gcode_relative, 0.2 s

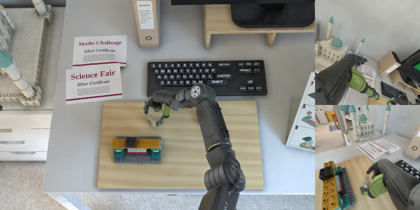R 556 -91 65, -41 43 -80, 72 69 0, 28, tips 15 17 124, 15 76 125, 6 43 74, -10 41 66, -21 39 59. L 498 328 391, 40 -83 -38, -89 -45 6, 96, tips 15 12 123, 21 -106 124, 4 -106 125, -13 -107 122, -28 -104 102. Base. Camera 5 -183 1395, 41 5 -91, 2 -100 -5

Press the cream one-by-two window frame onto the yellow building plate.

T1 G91 G1 X-0.1 Y-0.4 Z-13.5 A0.0 B0.0 C0.0 S22.6
T1 M100 (thumb) 0.3 3.0 0.0
T1 M100 (index) 0.0 -3.3 0.0
